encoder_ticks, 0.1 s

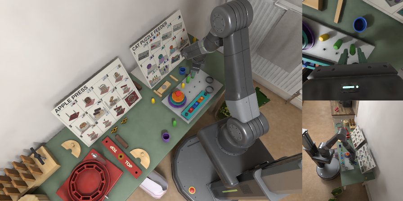R joints -3 48 98 1 34 -49, 513 -44 67, 0 1 -100, 77 -63 0, 30. Torso joints 434. Base. Camera -38 448 1068, 43 -15 -89, -39 -92 -3
2019,2598,3159,2055,2431,1494,30,434,0,0,2048

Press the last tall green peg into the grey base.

2011,2550,3167,2054,2471,1503,30,434,0,0,2048
